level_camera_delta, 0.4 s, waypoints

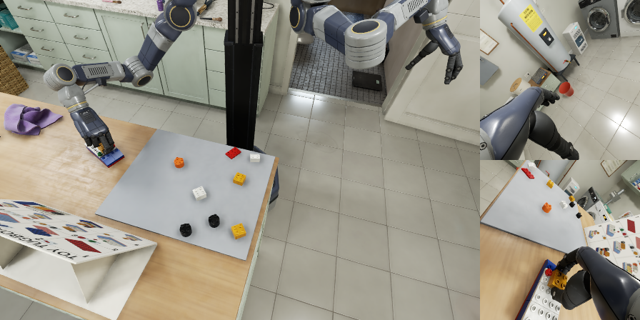R -441 653 609, -8 99 -8, 76 1 -66, 26, tips 13 26 123, 23 66 126, 6 67 124, -10 43 56, -22 42 51. L 606 442 749, 0 100 -1, -76 0 65, 96, tips 15 12 123, 21 -106 124, 4 -106 125, -13 -107 122, -28 -104 102. Base. Camera 702, 2 76 65, 100 -2 0

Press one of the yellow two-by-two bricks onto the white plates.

R500506500501499498485t504523493i499487496m500490497r500499501l500500500 L498499498500500500500 B500500500
